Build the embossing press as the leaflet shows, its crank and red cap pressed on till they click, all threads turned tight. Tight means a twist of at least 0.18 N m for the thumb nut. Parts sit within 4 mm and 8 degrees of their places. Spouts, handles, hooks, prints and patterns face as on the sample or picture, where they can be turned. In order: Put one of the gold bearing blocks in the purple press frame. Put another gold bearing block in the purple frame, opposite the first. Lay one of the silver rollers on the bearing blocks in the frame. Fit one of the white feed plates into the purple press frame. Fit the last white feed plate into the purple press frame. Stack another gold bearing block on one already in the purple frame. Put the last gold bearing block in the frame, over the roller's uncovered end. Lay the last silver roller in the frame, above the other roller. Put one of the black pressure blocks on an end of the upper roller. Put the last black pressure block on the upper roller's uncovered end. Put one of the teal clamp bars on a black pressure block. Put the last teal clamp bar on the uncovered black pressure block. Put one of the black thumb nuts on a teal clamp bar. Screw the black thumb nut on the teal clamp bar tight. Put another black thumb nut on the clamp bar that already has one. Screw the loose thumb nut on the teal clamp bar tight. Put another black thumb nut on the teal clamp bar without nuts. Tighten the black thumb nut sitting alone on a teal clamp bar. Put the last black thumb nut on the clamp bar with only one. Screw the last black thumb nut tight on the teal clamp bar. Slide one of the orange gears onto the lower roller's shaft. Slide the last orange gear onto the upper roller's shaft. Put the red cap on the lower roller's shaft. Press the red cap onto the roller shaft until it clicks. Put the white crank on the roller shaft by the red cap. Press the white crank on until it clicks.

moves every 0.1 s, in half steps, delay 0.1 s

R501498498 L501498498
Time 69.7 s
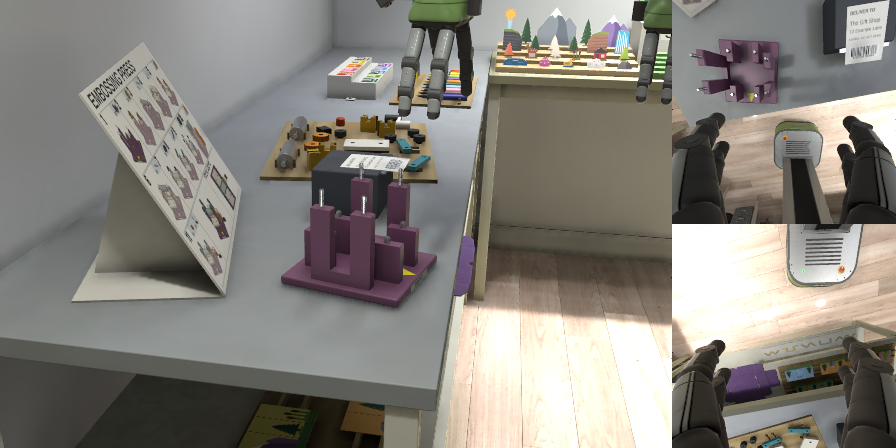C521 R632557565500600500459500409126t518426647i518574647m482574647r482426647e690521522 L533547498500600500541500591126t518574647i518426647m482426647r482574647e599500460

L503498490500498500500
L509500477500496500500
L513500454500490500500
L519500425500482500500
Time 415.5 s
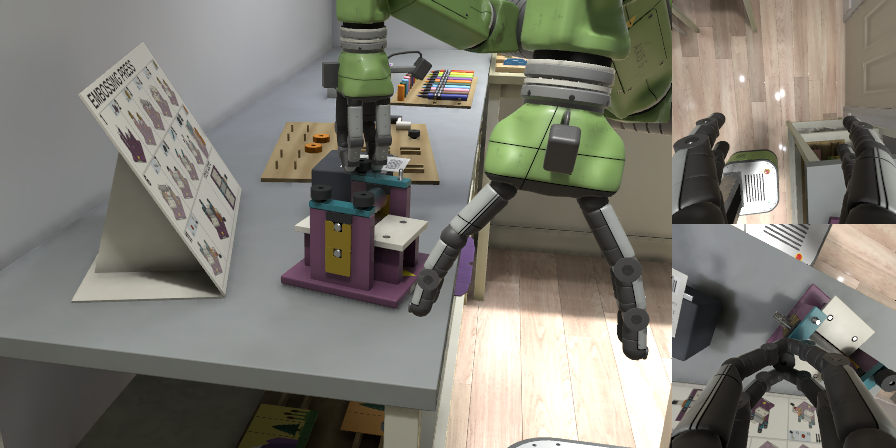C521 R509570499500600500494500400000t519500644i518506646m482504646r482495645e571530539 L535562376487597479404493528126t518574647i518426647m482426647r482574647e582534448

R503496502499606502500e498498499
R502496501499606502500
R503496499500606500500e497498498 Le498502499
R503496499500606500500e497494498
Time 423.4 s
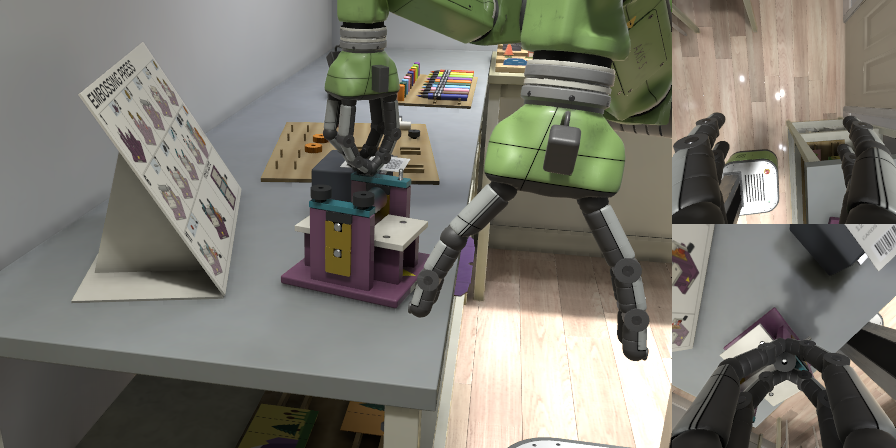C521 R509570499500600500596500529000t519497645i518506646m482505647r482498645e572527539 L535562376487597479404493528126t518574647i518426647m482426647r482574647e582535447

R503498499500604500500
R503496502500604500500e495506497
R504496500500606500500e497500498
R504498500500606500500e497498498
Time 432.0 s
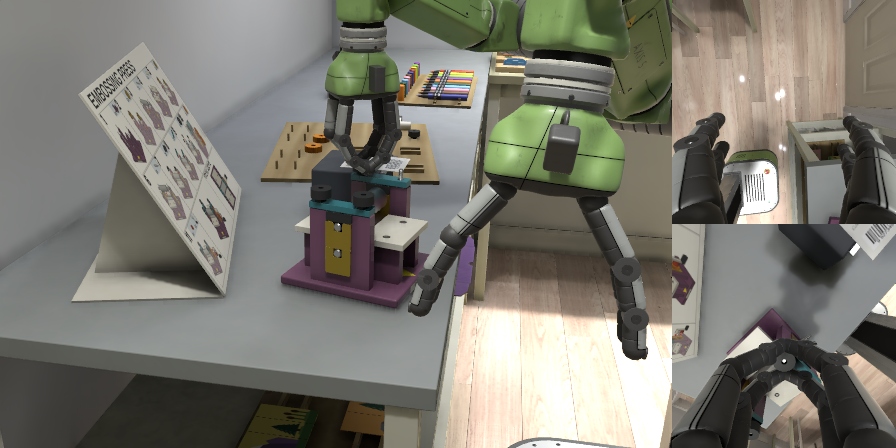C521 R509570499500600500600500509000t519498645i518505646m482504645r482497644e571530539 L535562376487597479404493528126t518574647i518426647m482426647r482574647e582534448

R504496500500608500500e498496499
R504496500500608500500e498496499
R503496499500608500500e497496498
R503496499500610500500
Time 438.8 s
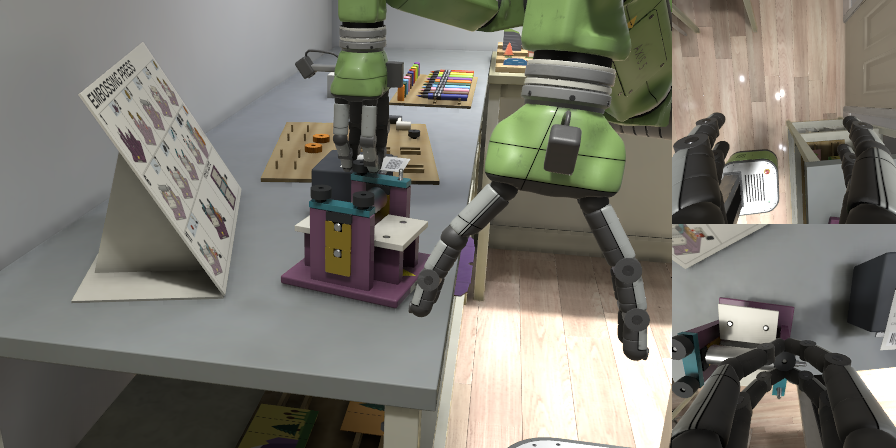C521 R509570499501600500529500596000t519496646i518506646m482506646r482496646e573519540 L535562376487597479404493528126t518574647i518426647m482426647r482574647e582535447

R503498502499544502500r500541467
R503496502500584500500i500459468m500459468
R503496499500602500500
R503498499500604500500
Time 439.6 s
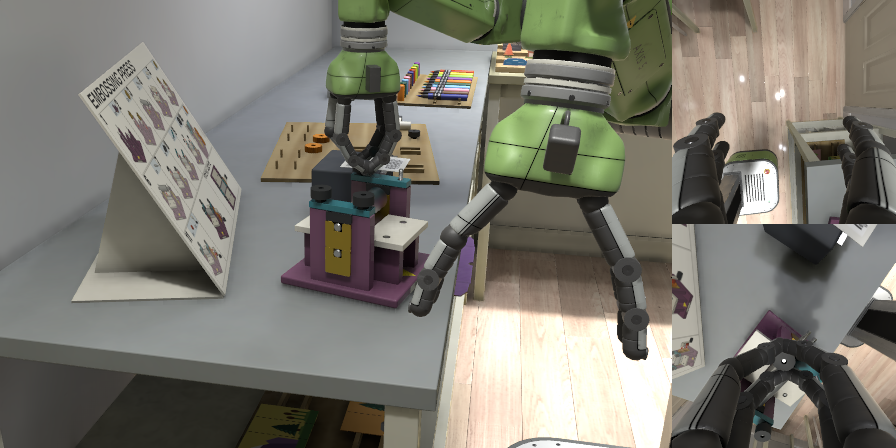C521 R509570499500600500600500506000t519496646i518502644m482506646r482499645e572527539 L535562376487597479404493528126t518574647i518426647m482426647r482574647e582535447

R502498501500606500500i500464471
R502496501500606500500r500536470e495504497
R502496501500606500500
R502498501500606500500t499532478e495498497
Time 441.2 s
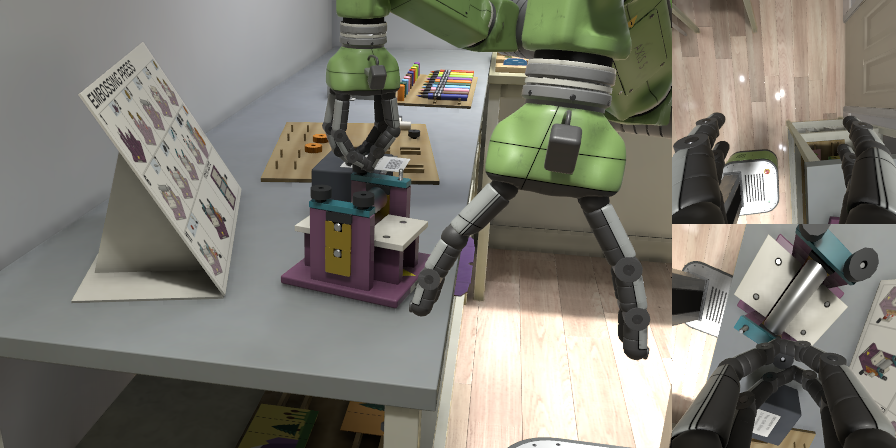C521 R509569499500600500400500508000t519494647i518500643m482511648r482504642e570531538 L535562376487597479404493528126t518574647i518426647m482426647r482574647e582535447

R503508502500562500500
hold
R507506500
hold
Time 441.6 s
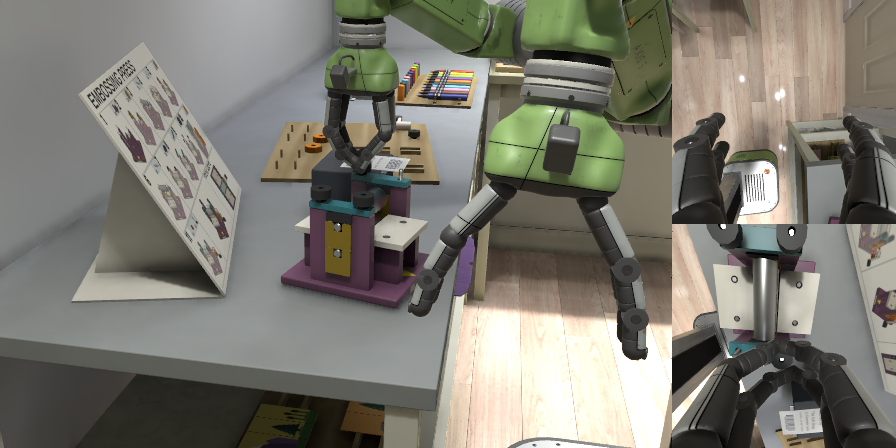C521 R508569499499600500406499535000t519493647i518500643m482511648r482504642e570533538 L535562376487597479404493528126t518574647i518426647m482426647r482574647e582535447

Rt500533477m500453465r500531474
Rt500523485i500478484m500465477r500519485
Rt500501496i500503499m500491493r500494500
Rt500485499i500523504m500511499r500474505
Rt500483500i500525505m500514499r500472505
Ri500523505r500473506
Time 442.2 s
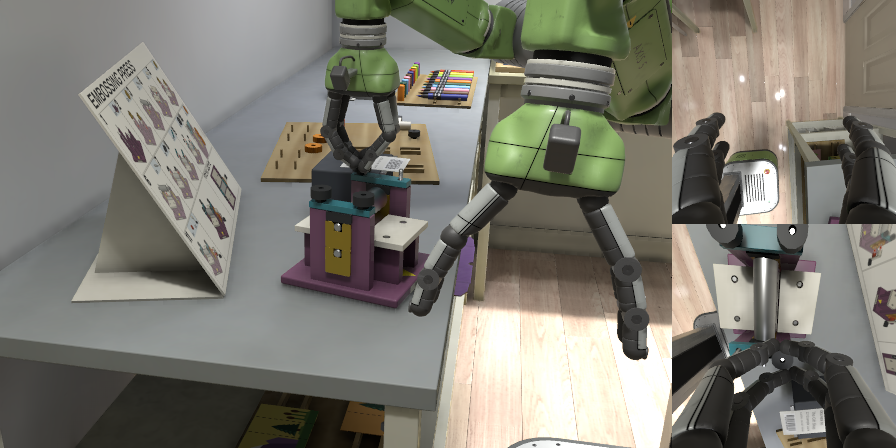C521 R508569499499600500406499535018t519481646i518515645m482518646r482493642e570533538 L535562376487597479404493528126t518574647i518426647m482426647r482574647e582535447

Ri500510501r500476504
R502500501500500500500r500492501
R502498504500494500500i500501500r500499500
R502498504500460500500
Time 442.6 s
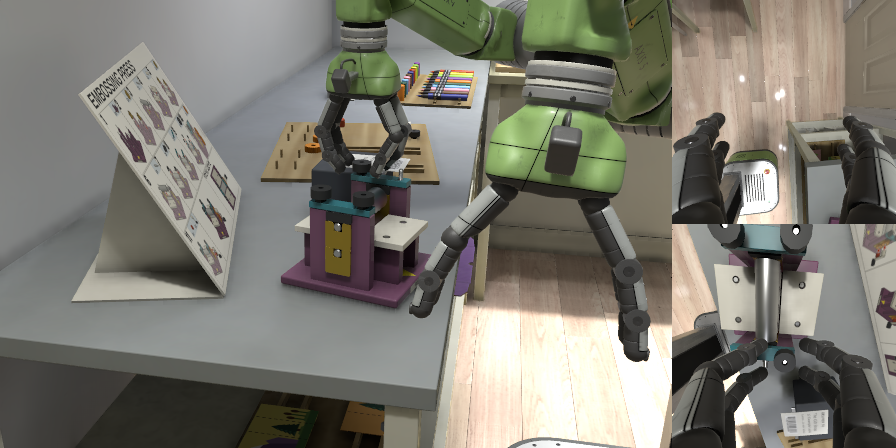C521 R509570499500600500404500529034t519475647i518525646m482525646r482473646e570533538 L535562376487597479404493528126t518574647i518426647m482426647r482574647e582535447

R503498502500422500500r500502500
R503500502500406500500
R502498501498404499500
R502498501498404499500
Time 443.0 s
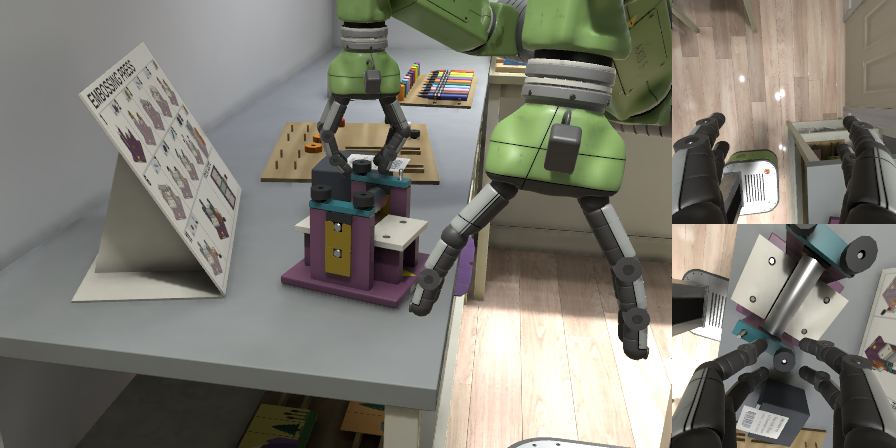C521 R509570499500600500408500461034t519475647i518525646m482525646r482474646e571530538 L535562376487597479404493528126t518574647i518426647m482426647r482574647e582535447

R502498501500404500500
R503498502500404500500
R503498502500404500500
R503500502499404502500
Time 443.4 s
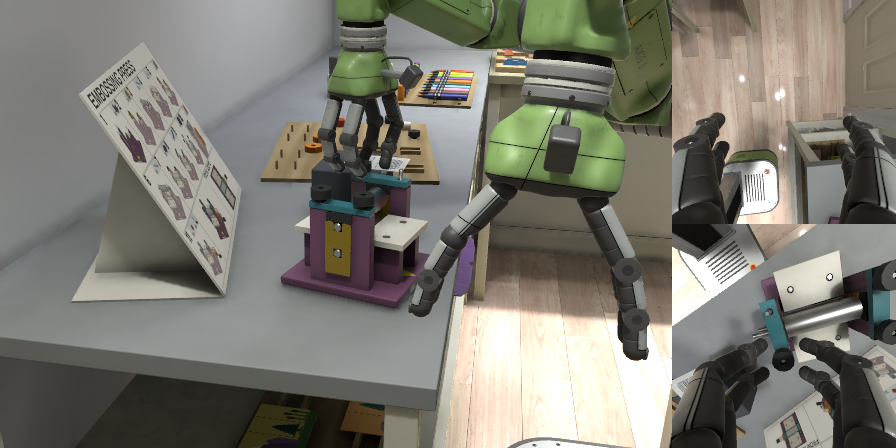C521 R509570499500600500450500414034t519475647i518525646m482525646r482474646e572527539 L535562376487597479404493528126t518574647i518426647m482426647r482574647e582535447

R502498501499410502500
R498498503500444500500
R493500503
R487502502500498500500
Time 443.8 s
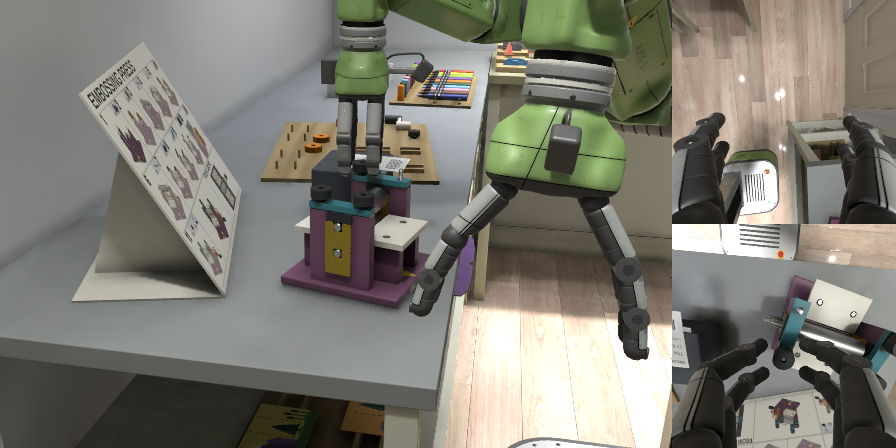C521 R508570499500600500491500400034t519475647i518525646m482525646r482474646e571525539 L535562376487597479404493528126t518574647i518426647m482426647r482574647e582535447

R485500502
R488500504
R491498504
hold
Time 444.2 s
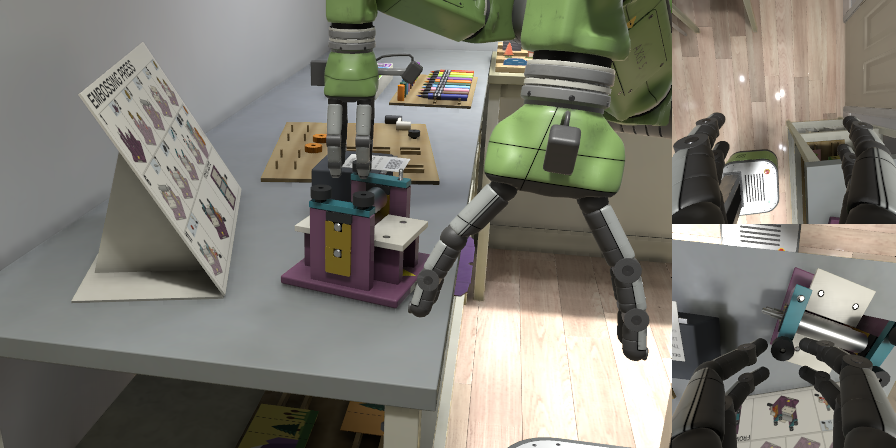C521 R504570499500600500490500400034t519475647i518525646m482525646r482474646e569524539 L535562376487597479404493528126t518574647i518426647m482426647r482574647e582535447

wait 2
R501498503t500505500i500496500m500496500r500505500
hold
Rt500505500i500496500m500496500
Rt500505500i500496500m500496500r500505500
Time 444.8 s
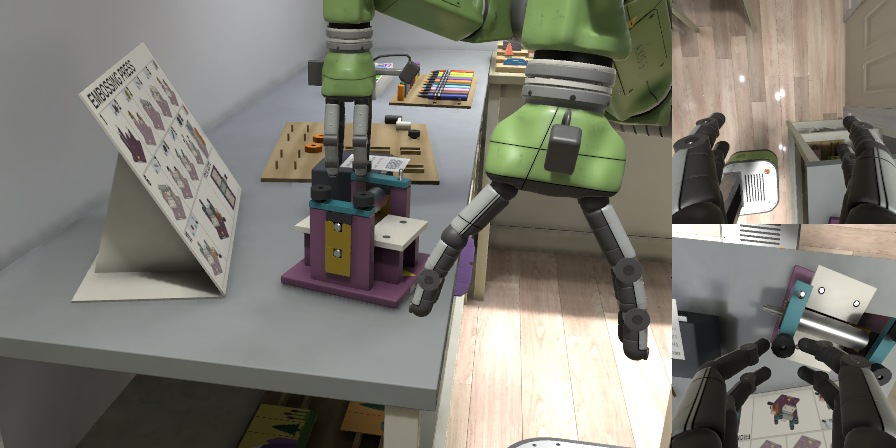C521 R504570499500600500490500400026t519479647i518522646m482522646r482479646e569524539 L535562376487597479404493528126t518574647i518426647m482426647r482574647e582535447

Rt500506499i500496500m500496500r500504500
Rt500500499i500496500m500496500r500504500
Ri500501500m500496500r500505500
Rm500496501
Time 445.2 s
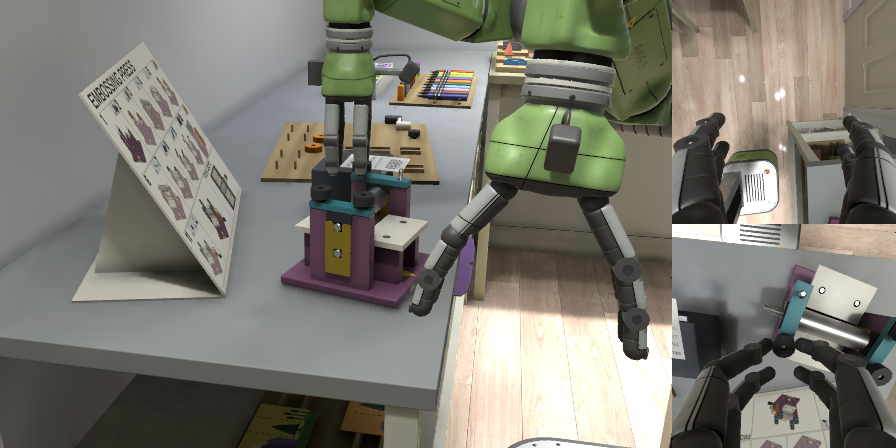C521 R504570499500600500490500400024t519480647i518520647m482518646r482483646e569524539 L535562376487597479404493528126t518574647i518426647m482426647r482574647e582535447

Ri500501500m500496500r500505500
Rt499500500m500495500r500505500
Rm500495500r500505500
Rm500495500r500505500
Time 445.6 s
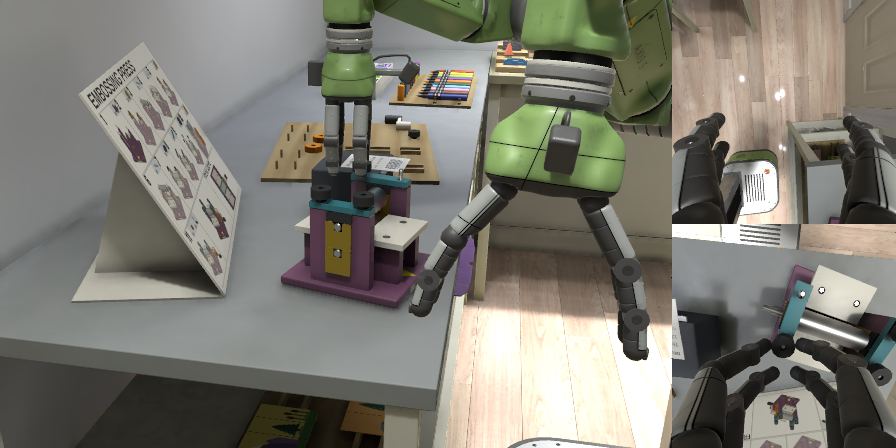C521 R504570499500600500490500400026t518479646i518521647m482513647r482488647e569524539 L535562376487597479404493528126t518574647i518426647m482426647r482574647e582535447

Rm500495500r500505500
Rm500495500r500505500
Rt501500500m500495500r500504500
Rt501507498i500489497m500491496r500509496
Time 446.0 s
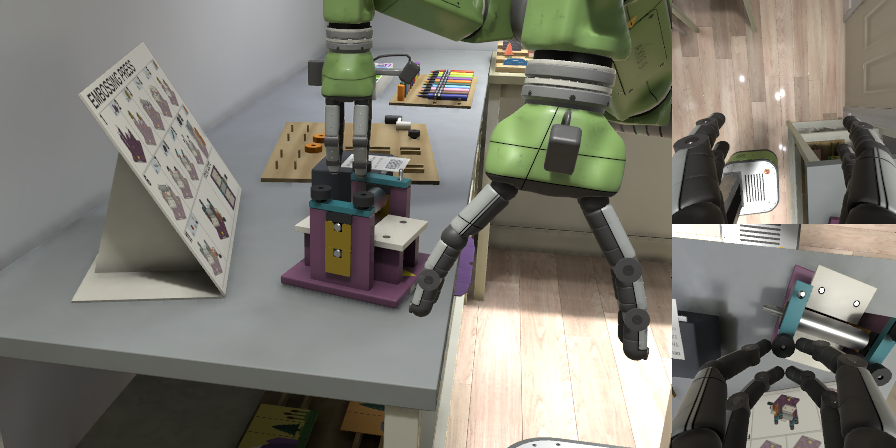C521 R504570499500600500490500400026t518479646i518521647m482508647r482493647e569524539 L535562376487597479404493528126t518574647i518426647m482426647r482574647e582535447

Rt500520492i500471487m500474484r500526484
Rt500530485i500458475m500461470r500539470
Rt500532483i500456472m500460468r500541467
Rm500460468
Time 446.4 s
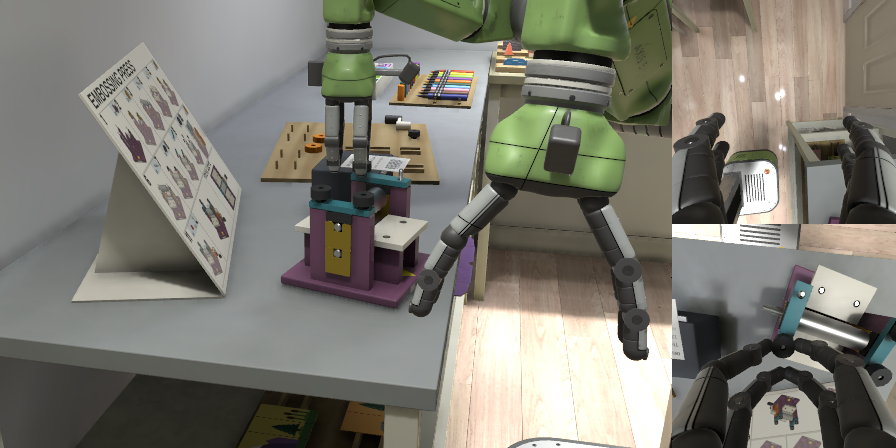C521 R504571499500600500490500400019t519482646i518517646m482505645r482496645e569525539 L535562376487597479404493528126t518574647i518426647m482426647r482574647e582535447

hold
hold
hold
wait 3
R501498503500508500500
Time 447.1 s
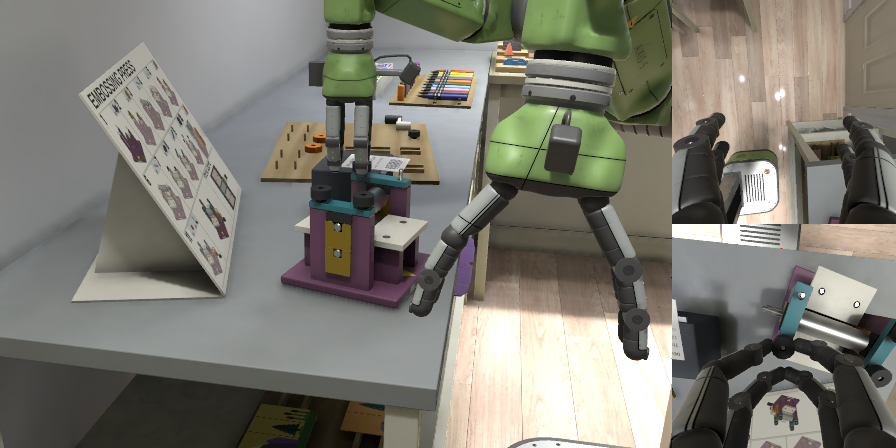C521 R505571499500600500490500400019t519482646i518517646m482505645r482496645e569525539 L535562376487597479404493528126t518574647i518426647m482426647r482574647e582535447

R501498505500522500500
R502498508500534500500
R505498508500536500500t500526487i500463479m500466476r500534476
R505496508500536500500t500523489i500466482m500468479r500532479
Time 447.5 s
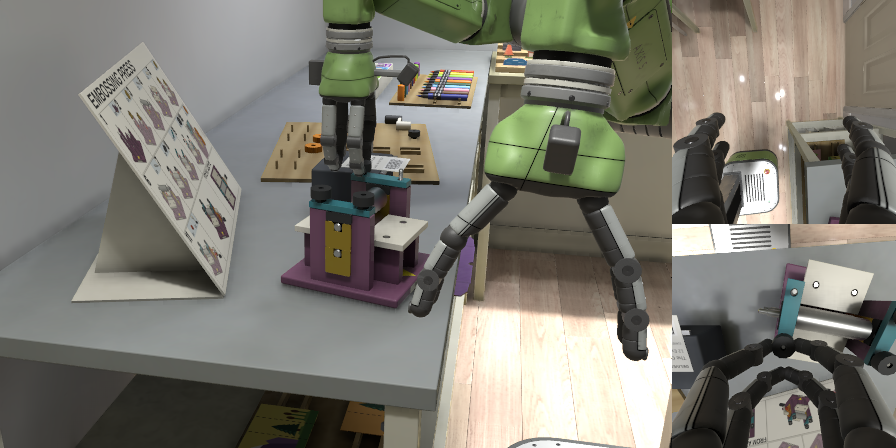C521 R504571500500600500470500405019t518483646i518517646m482505645r482496645e569526539 L535562376487597479404493528126t518574647i518426647m482426647r482574647e582535447

R505498508500538500500t500526486i500462478m500465474r500535474
R505498508500538500500t501529484i500459474m500461470r500538470
R506498506500536500500t501531483i500457472m500460468r500540468
R506498506500536500500t502530483
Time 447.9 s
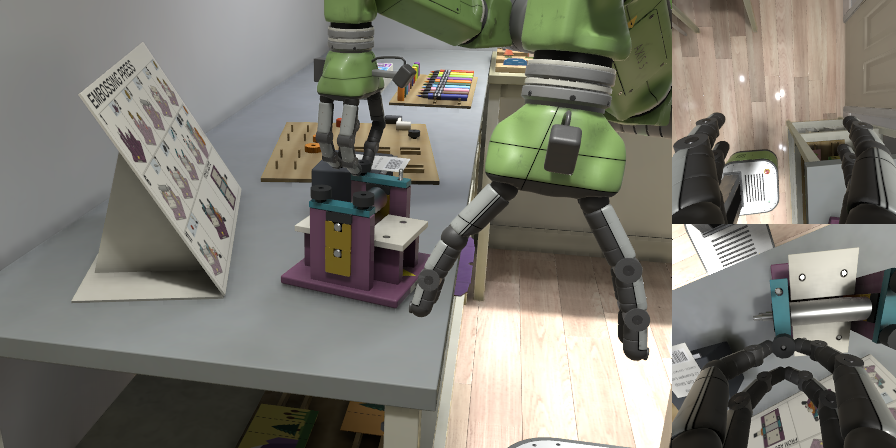C521 R505571501500600500445500416018t517483645i518517646m482505645r482496645e569528540 L535562376487597479404493528126t518574647i518426647m482426647r482574647e582535447

R506498506500538500500
R506498506500530500500
R505498503500516500500
hold
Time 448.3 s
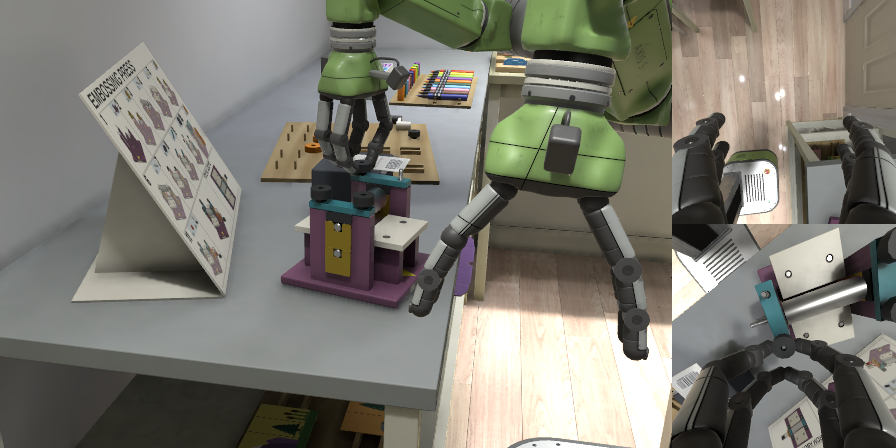C521 R506571502500600500430500429018t517483645i518517646m482505645r482496645e569529540 L535562376487597479404493528126t518574647i518426647m482426647r482574647e582535447

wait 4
R503496502i499457473
Ri499457473
Ri499457473
Ri498457472
Ri498457472
Rt501516493i499476489m500477487r500523487
Rt500501500i500499500m500499500r500501500
Rt500499500i500501500m500501500r500499500
Rt500499500i500501500m500501500r500499500
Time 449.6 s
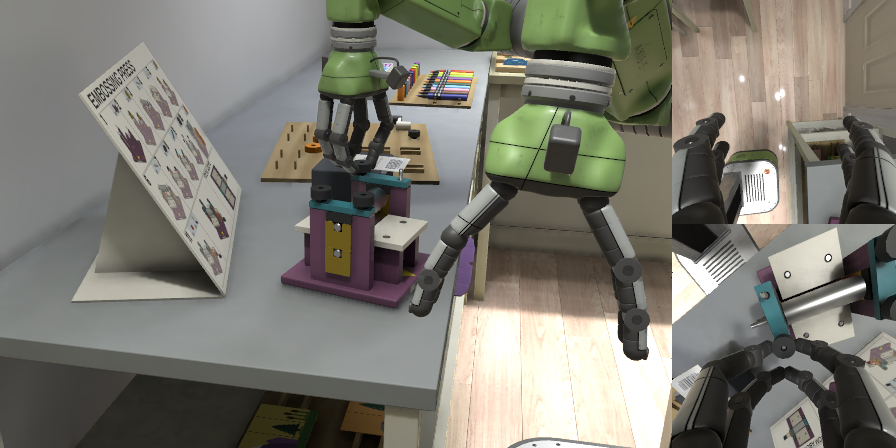C521 R506570502500600500430500429023t517481646i518520647m482507646r482494646e570529540 L535562376487597479404493528126t518574647i518426647m482426647r482574647e582535447

Rt500498499i500501499m500501499r500499499
Rt500498499i500501499m500502499r500498499
Rt501492500i500506500m500511500r500489500
Rt501493501i500506501m500515501r500484501
Rt501496501i500504501
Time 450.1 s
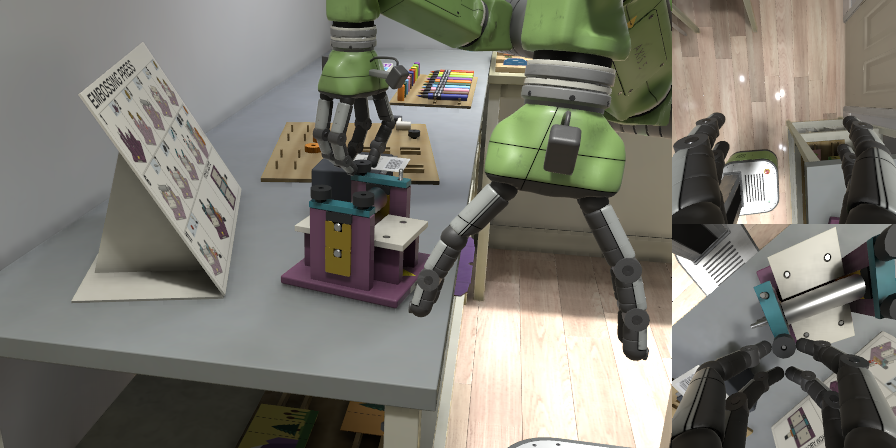C521 R506570502500600500429500429031t517476645i518523646m482513646r482488646e569529540 L535562376487597479404493528126t518574647i518426647m482426647r482574647e582535447

Rt501501501i500500501
Rt501503501i500498500
hold
Rm500501500r500499500
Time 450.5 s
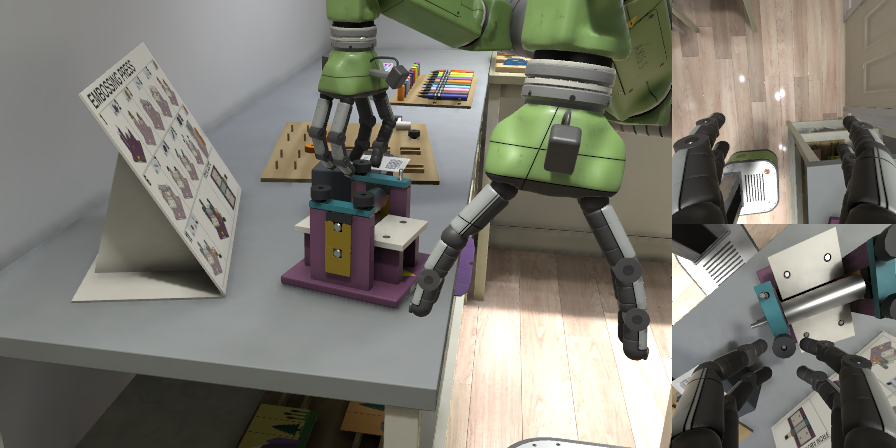C521 R506570502500600500429500429033t518475647i518525647m482523647r482477647e569529540 L535562376487597479404493528126t518574647i518426647m482426647r482574647e582535447

hold
hold
R503486502t500498500i500502500m500502500r500498500
R505474508500496500500
R507466523500488500500
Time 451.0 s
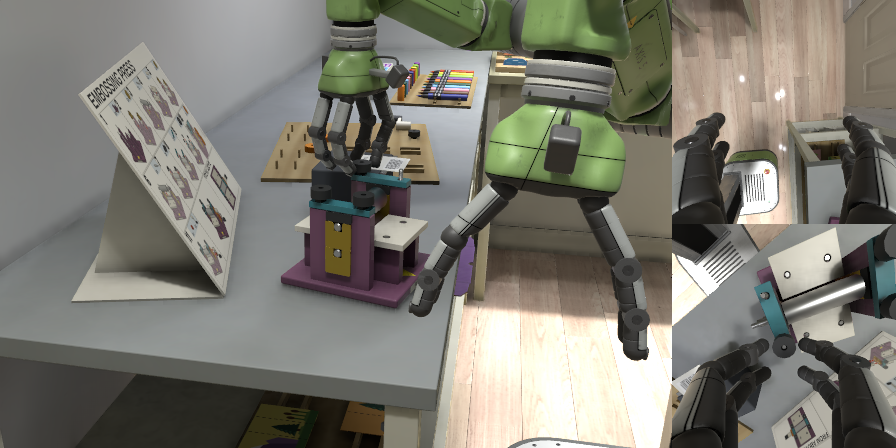C521 R506568502500600500430500429033t518475647i518525647m482524647r482476647e570527540 L535562376487597479404493528126t518574647i518426647m482426647r482574647e582535447

R512466542500482500500
R517474564500474500500
R521484578500466500500
R518494586500462500500
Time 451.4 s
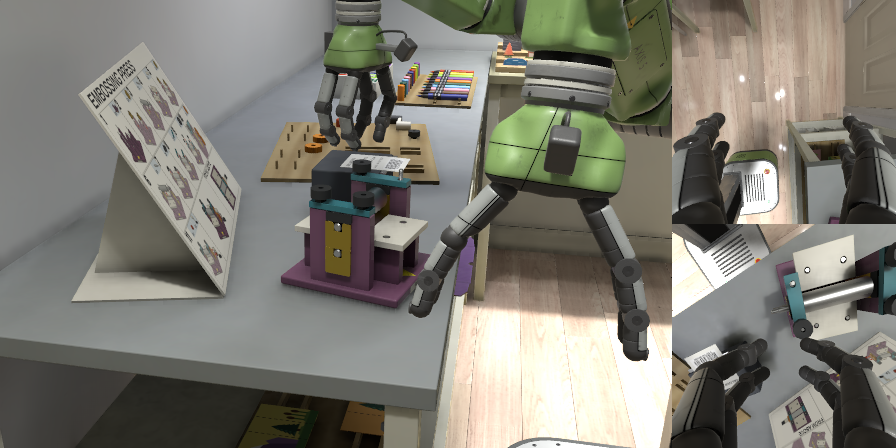C521 R508562513500600500442500418036t518474647i518526647m482525647r482475647e575524548 L535562376487597479404493528126t518574647i518426647m482426647r482574647e582535447

R513498587501460498500
R506502590501460498500e523484539 Le498502499
R502504590503462499500e517498538
R500506589502462501500e512512535
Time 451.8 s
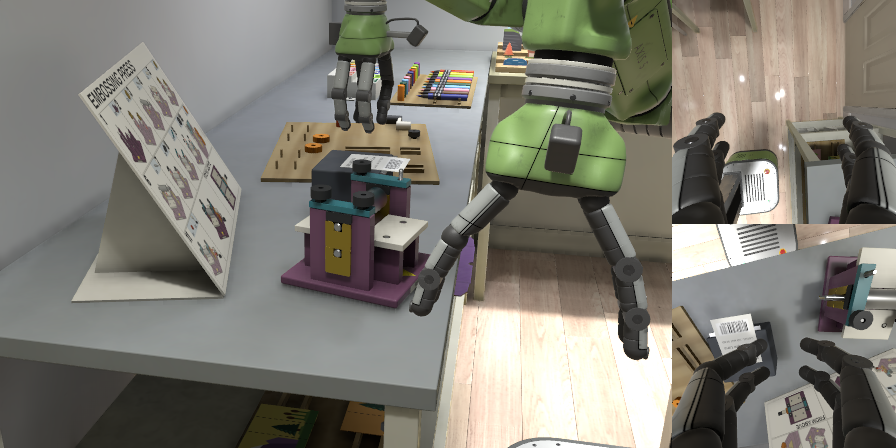C521 R510562532500600499469499405036t518474647i518526647m482525647r482475647e580523557 L535562376487597479404493528126t518574647i518426647m482426647r482574647e582535447

R500506589500462500500e508512533
R500504589501462498500e505510531
R502506590503462499500e503512530 Le502490504
R502506590502462501500e503508530
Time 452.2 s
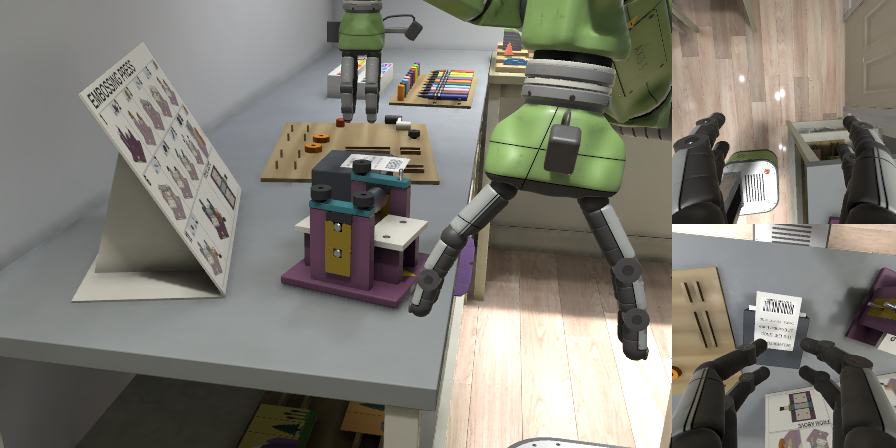C521 R509564553500600500501500400036t518474647i518526647m482525647r482475647e582526564 L535562376487597479404493528126t518574647i518426647m482426647r482574647e582535447

R500504589500462500500e503504530
R501506587500462500500e500502528
R501506587502462501500e499502529
R503506588503462499500e500502528
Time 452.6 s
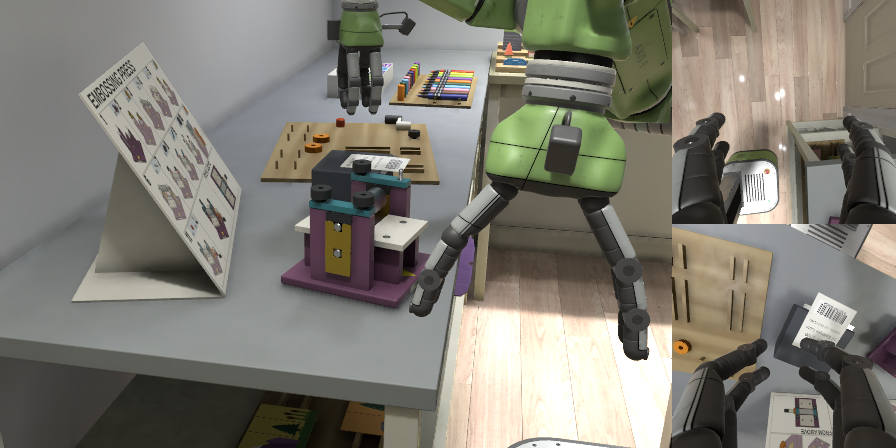C521 R509565570500600499526499403036t518474647i518526647m482525647r482475647e582527571 L535562376487597479404493528126t518574647i518426647m482426647r482574647e582534447

R506504587503460499500e499504529
R514504585500462500500e504502528
R519504584500462500500e507502527
R522504583502462501500e508502526
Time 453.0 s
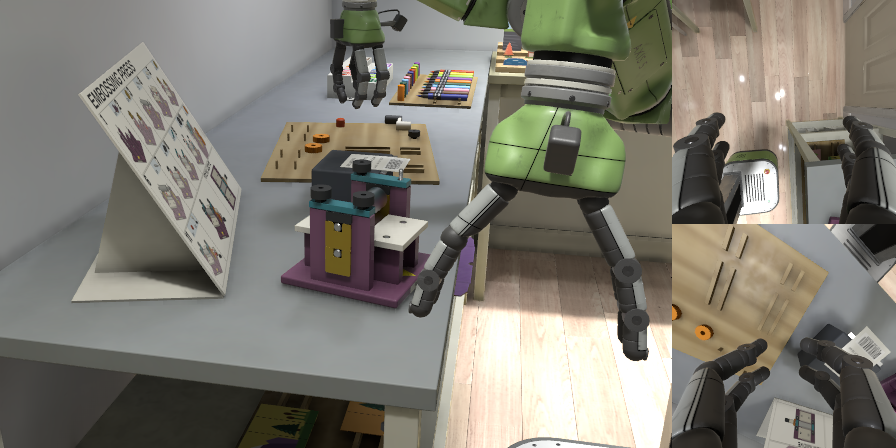C521 R511566591501600499556499417036t518474647i518526647m482525647r482475647e583527577 L535562376487597479404493528126t518574647i518426647m482426647r482574647e582534447

R528506582502462501500e510506527
R533504581502462501500e512508526 Le498500499
R536504580500462500500
R540508578500462500500
